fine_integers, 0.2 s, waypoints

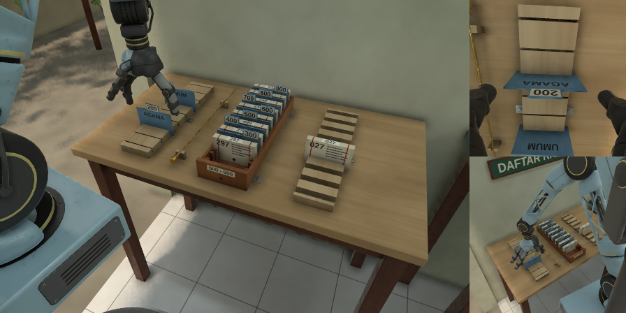R 570 215 111, 0 0 -100, -13 99 0, 140, tips 0 -82 176, 30 124 157, 0 81 178, -30 124 157. Base. Camera -18 -456 613, 65 41 -64, 52 -85 -2
56953,21466,11081,-2120,31342,-48,13956,0,-8222,17609,3034,12428,15718,0,8064,17827,-3034,12433,15738,0,0,0

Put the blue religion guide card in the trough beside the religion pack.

56964,21480,8665,-2116,31320,-54,13773,0,-8022,17609,3034,12389,15735,0,7983,17830,-3034,12494,15704,6,0,0
